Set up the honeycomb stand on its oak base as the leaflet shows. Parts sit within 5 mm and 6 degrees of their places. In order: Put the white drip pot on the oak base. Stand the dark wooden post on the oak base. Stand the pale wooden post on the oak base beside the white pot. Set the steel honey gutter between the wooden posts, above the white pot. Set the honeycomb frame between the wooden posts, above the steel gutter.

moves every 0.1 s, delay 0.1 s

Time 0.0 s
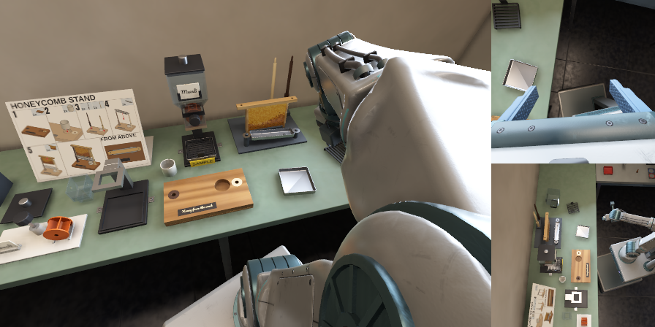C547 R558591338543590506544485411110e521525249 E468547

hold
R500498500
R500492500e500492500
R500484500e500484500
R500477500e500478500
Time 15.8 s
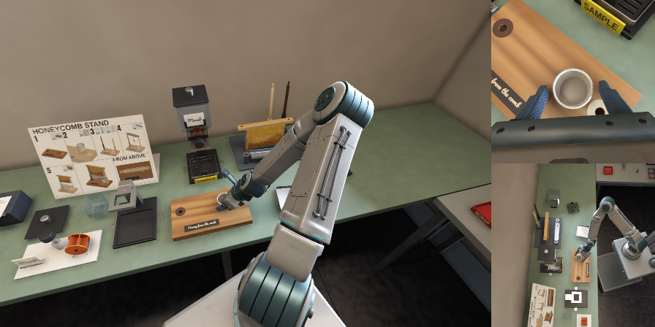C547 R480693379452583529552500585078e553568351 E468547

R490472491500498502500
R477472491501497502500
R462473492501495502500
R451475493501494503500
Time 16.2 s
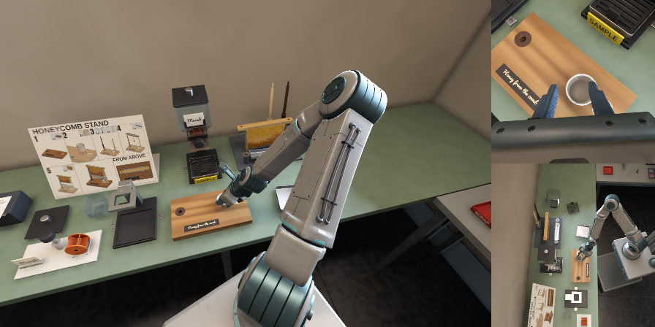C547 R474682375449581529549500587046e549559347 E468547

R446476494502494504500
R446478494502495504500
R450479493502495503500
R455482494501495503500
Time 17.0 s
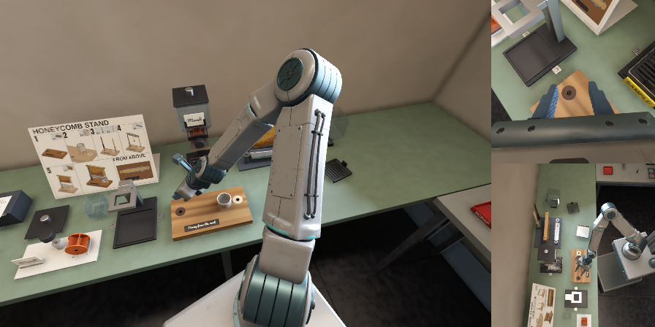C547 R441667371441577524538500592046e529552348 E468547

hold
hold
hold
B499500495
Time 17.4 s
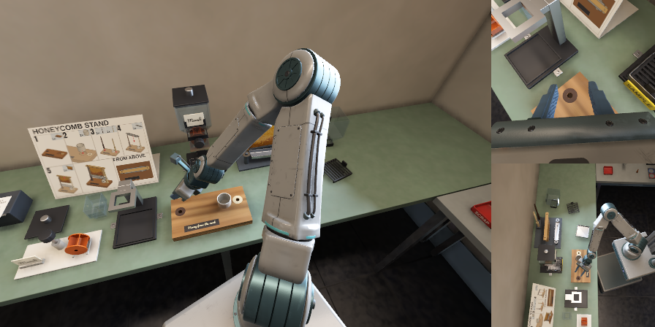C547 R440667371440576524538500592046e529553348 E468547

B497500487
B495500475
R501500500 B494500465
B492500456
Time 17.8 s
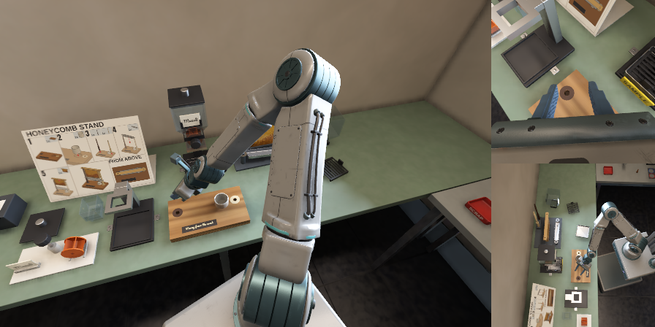C547 R440667371440576524538500592046e530553348 E468547

R501500501 B490501448
B488501440
B487501434
B486501428
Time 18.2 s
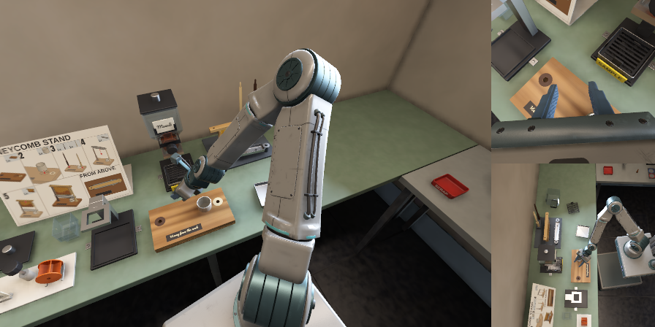C547 R441667371440576524538500592046e531553347 E468547

R501500500 B485501423
B484501418
B483501416
B483501414
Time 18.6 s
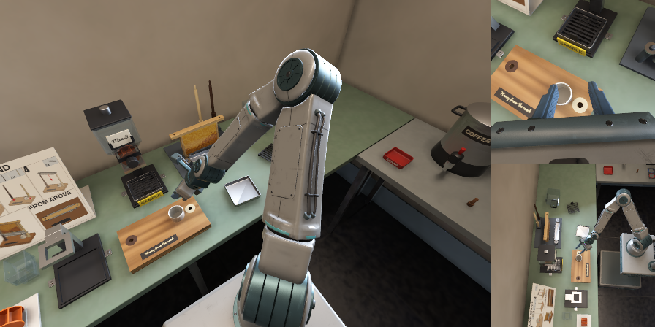C547 R441667371440576524538500592046e532553347 E468547

B483501413
B483501413
B483501415
B484501419
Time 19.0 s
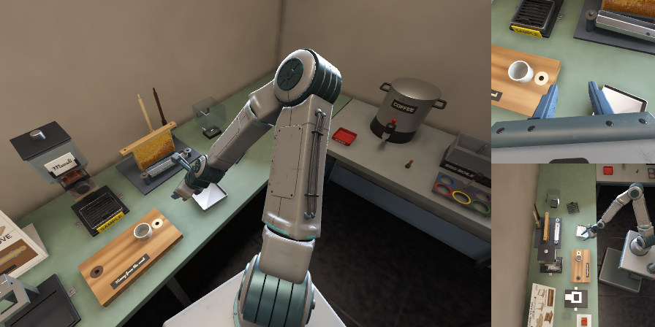C547 R441667371440576524538500592046e529553348 E468547

B485501424
B486501429
B487501436
B489501443
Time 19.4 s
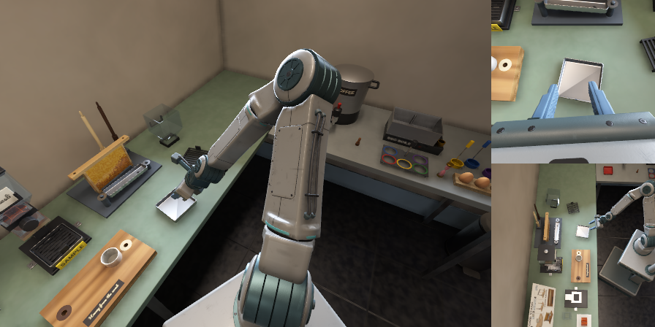C547 R441667371440576524538500592046e532553347 E468547

R499500500 B491501452
B492501460
R499500500 B494501470
B496501480
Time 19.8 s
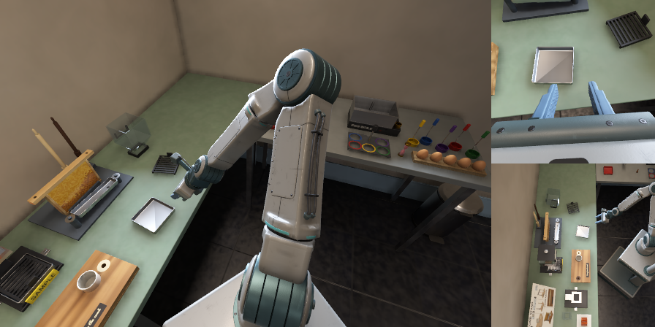C547 R441667371440576524538500592046e530553348 E468547

R499500499 B498500490
B503500497
B514500500
B528500501
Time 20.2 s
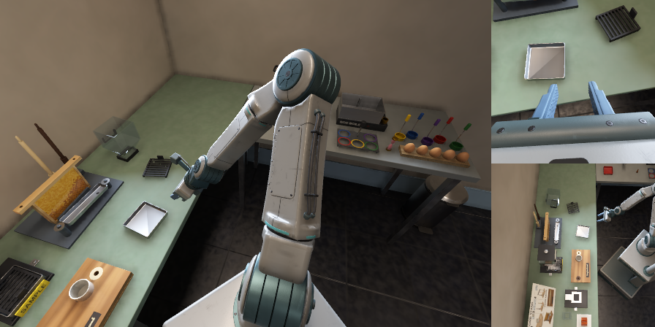C547 R440667371440576525538500592046e528553350 E468547

B542500500
B553500499
B560500499
B564500499
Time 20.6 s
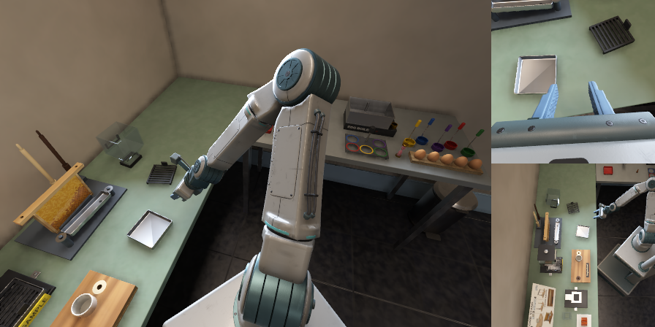C547 R441667371440576524538500592046e529553348 E468547

B564500499
B562500499
B555500499
B545500500
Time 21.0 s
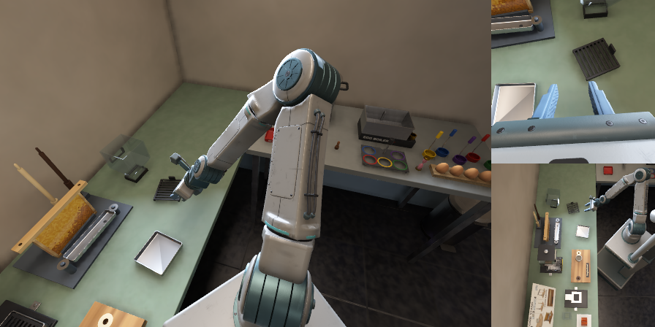C547 R441667371440576524538500592046e528553350 E468547

B532500500
B519500500
hold
hold
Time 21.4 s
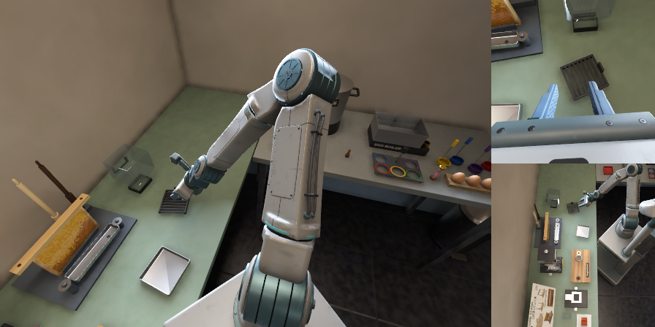C547 R441667371440576524538500592046e529553348 E468547

hold
hold
hold
hold
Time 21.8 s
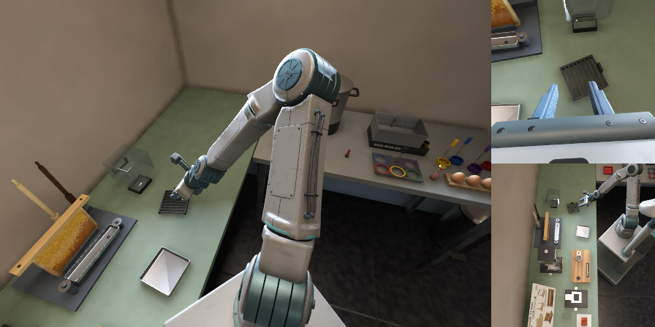C547 R441667371440576524538500592046e529553348 E468547

hold
E505500
E521500
E548500
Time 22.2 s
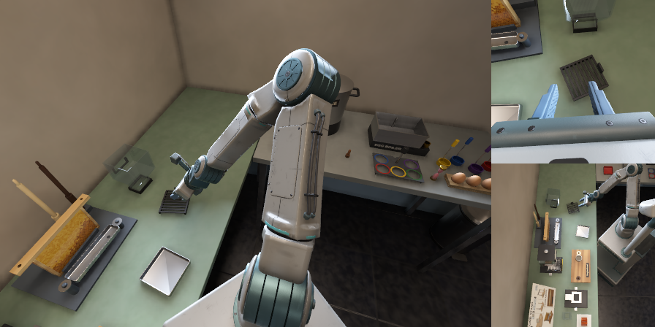C547 R442667371440576525539500592046e530553348 E468547

E580500
E611500
E636500
R501500500 E655500
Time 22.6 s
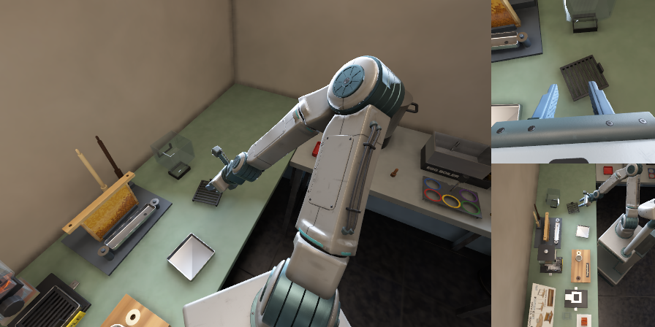C547 R491667383452576543567500574046e567553332 E487547

E666500
E668500
E661500
E646500
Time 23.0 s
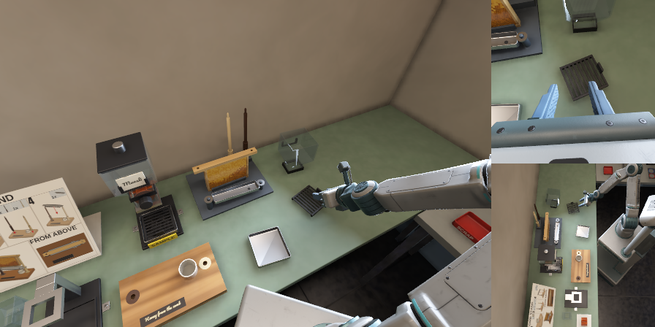C547 R591667354490576564599500516046e617553267 E526547

E624500
E595500
E560500
hold
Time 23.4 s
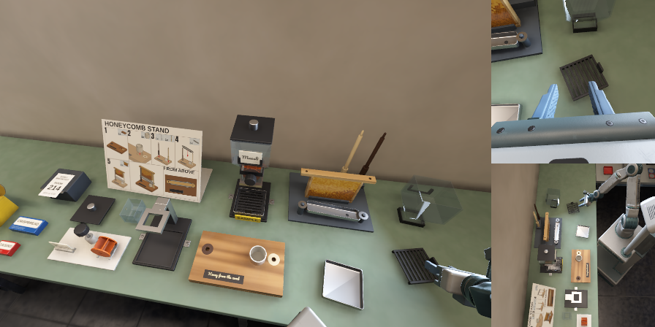C547 R641667294522576561594500465046e621553205 E556547

hold
hold
hold
hold
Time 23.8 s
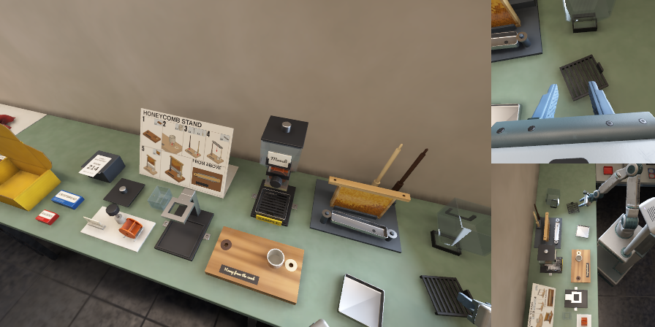C547 R645667284526576559591500459046e619553196 E560547

hold
R500497507500499500500
R501493515
R501487528500497500500
R501482538500495500500
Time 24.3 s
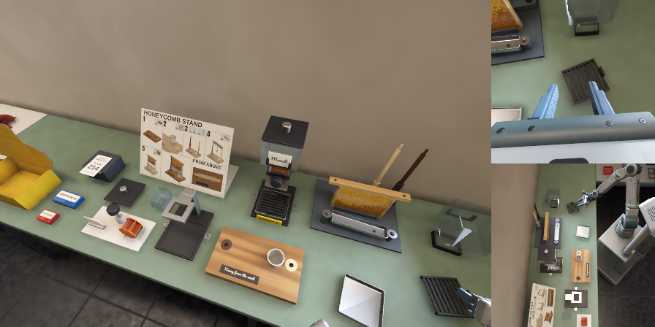C547 R645664290525576559592500461046e618551201 E560547

R502478546500494500500
R502476550500494500500
R502475553500494500500
R502474553500494499500
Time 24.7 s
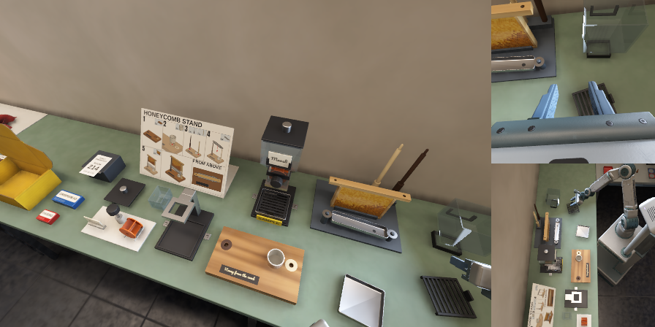C547 R646655310520577561595501469046e614546218 E560547

R502474553500494499500
R502474552500493500500
R502475552500493500500
R502475552500494500500
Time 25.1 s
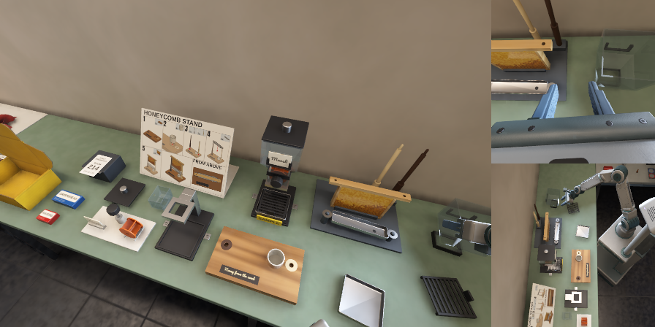C547 R647644334513577563598500479046e608543235 E560547

R502475553500494499500e491505535
R502475553500494499500e494509533
R503475551500494500500e495512533
R502475551500494500500
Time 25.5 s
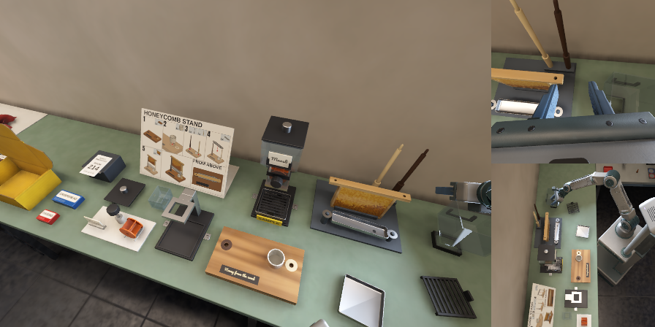C547 R648635353508577563599500487046e604547250 E560547

R501477548501494500500
R501480543501495499500
R502485531500496499500
R500490521
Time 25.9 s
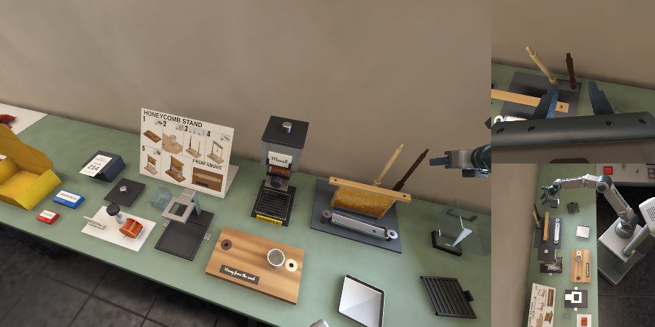C547 R649626371503577564600500495046e603554261 E560547

R500495509
R500498503501500500500
R501499500
hold
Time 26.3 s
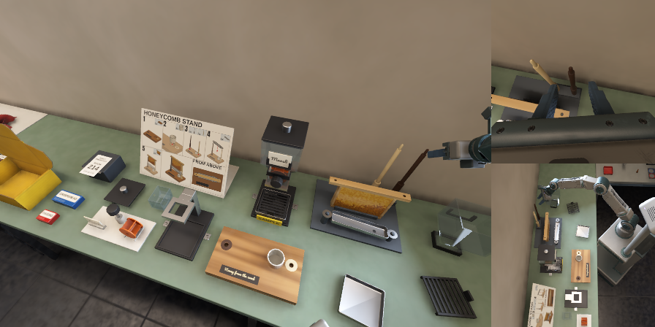C547 R649625374503576564600500495046e603555263 E560547

hold
R500504502
R499508505
R499516510
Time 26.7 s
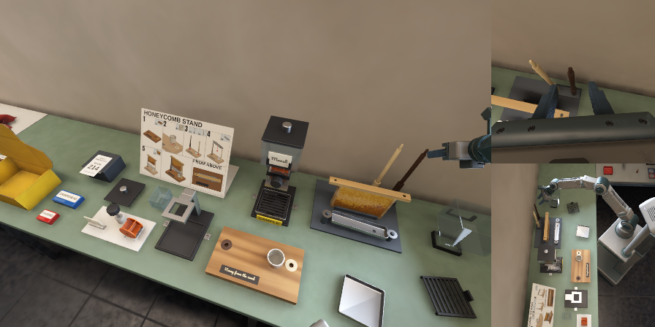C547 R649627375503576564600500495046e604556264 E560547

R498522515
R498526518
R499526518
R500523516
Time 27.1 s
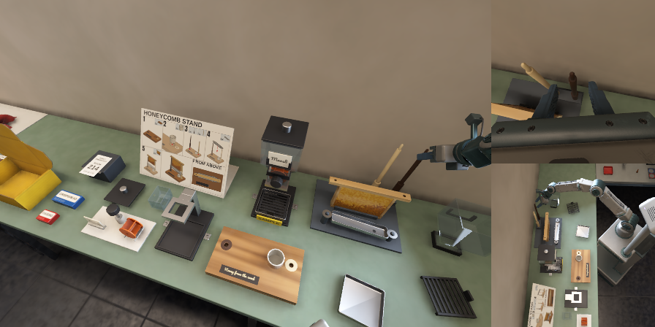C547 R648637381503576564600500495046e605564271 E560547

R500519513
R500514511
R500510509
R500507506
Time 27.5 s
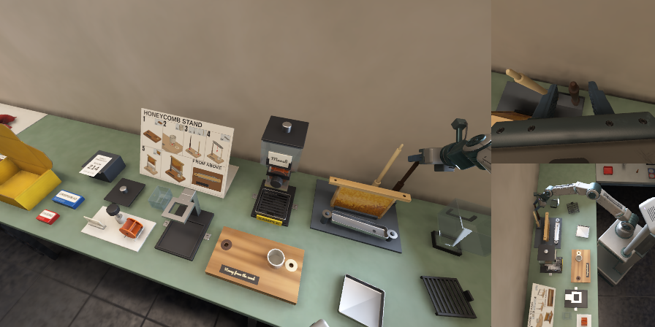C547 R648643386503577564600500495046e606570275 E560547

R500504504
R500503502
hold
hold
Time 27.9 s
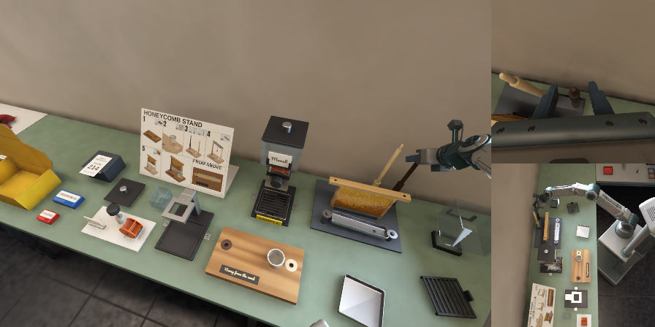C547 R648645387503576564600500495046e606572276 E560547

R500499500500500500460
R500499500500500500460
R500499500500500500466
hold
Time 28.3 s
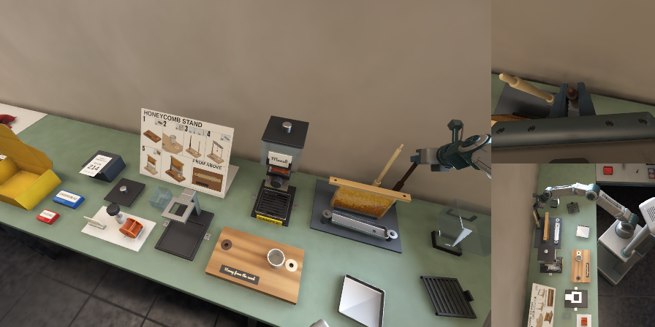C547 R648644387503576564600500495013e606572277 E560547

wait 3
R500497499
R500492499
R499483499
R497475499500499500500
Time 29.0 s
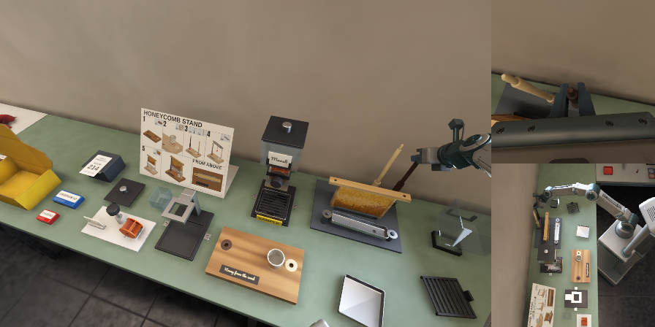C547 R648642387503576564600500495013e605570276 E560547

R492466498500498499500
R486459496500496500500
R479454494500495500500e491476487
R476452492500494500500
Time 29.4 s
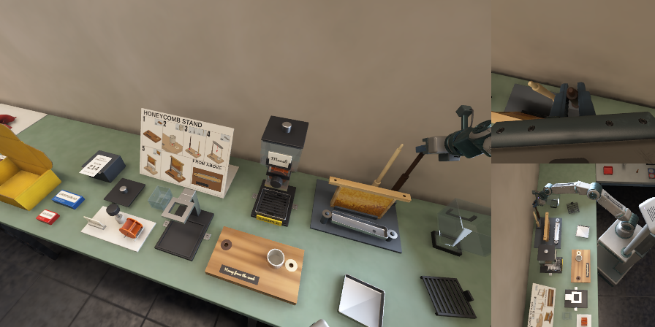C547 R644628386501576564600500499013e601562272 E560547

R473451491500493500500
R470452491500492500500
R467458490500492500500
R464467487500493501500
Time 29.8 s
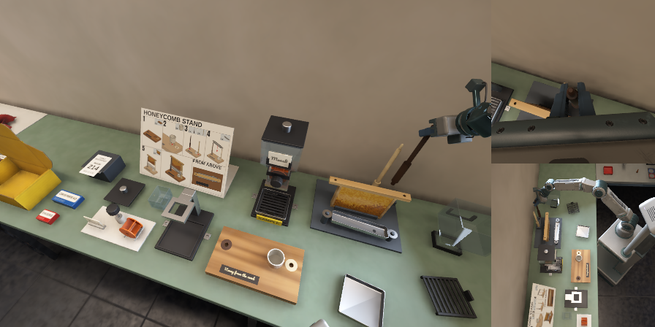C547 R633608383495576564600499509013e595551266 E560547

R459479484500493501500
R454489481500493500500
R451497478500492500500
R448501477500492501500
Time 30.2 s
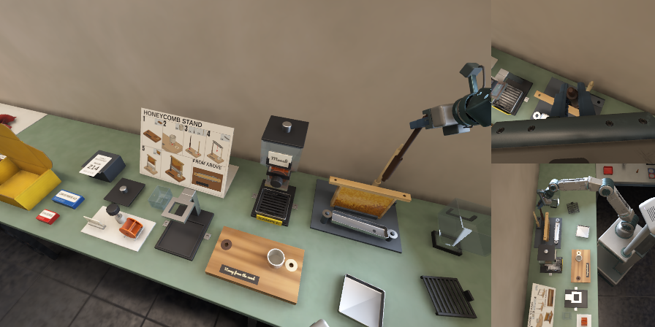C547 R615600376488576564598499519013e588540257 E560547

R448504477500492500500
R447505477499493500500e484481478
R447504477499493500500e484483478
R447504476500492501500
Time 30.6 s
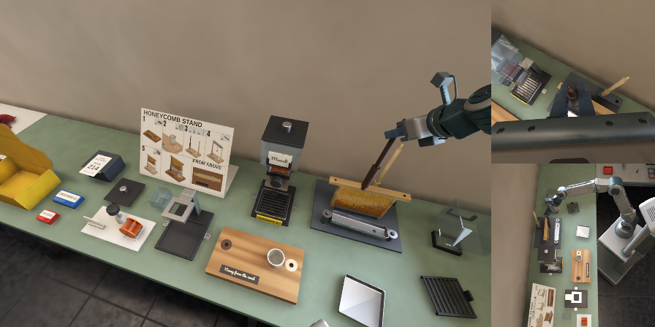C547 R593602367481576562596500529013e581532247 E560547

R447504477500492501500
R447504477500493500500
R447505478500493500500
R447507480500492500500
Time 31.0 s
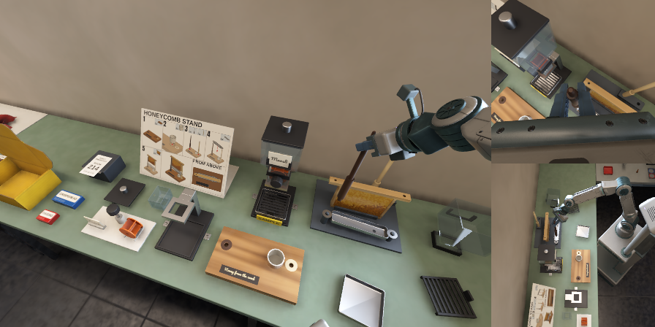C547 R571604357475576560592499539013e572527240 E560547

R446511483500492501500
R446514487500492501500
R446516489500493500500
R446517491500493500500
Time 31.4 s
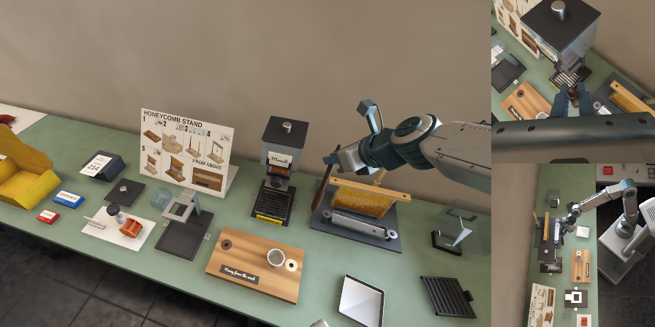C547 R549609351468576557587500549013e566525238 E560547

R445519491500492500500
R446520492500492500500
R446519492500493500500
R446518492500493501500
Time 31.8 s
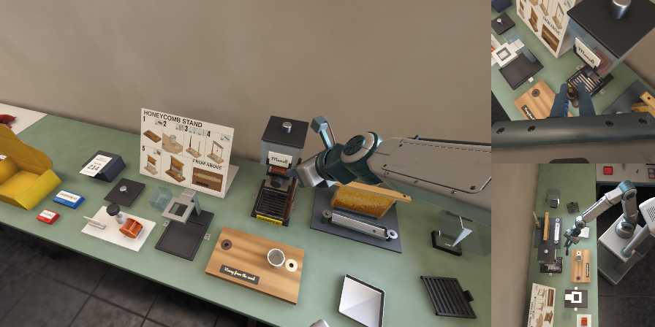C547 R526617347463576553581499558013e564526243 E560547

R446519491500492501500
R446519491500492500500
R446519491500493500500
R447519492500493500500
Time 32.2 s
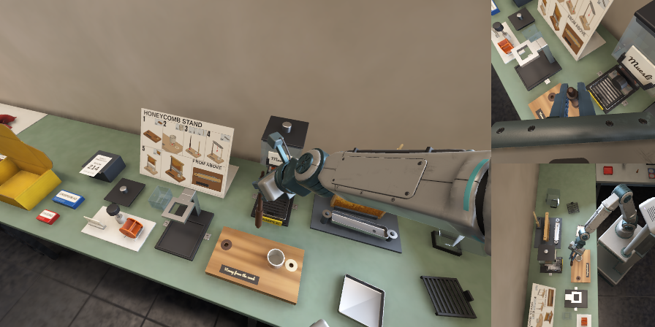C547 R503625344457576549575500566013e559529252 E560547

R453520493500494500500
R461520494500495500500
R472520495500496500500
R483518496500497500500
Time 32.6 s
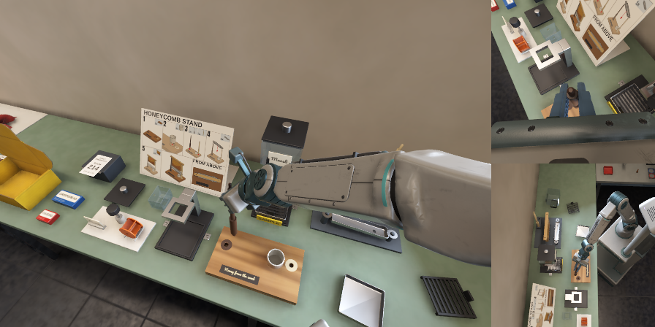C547 R485633341453576545569500572013e552533260 E560547

R493514498
R497509499
hold
R500501500
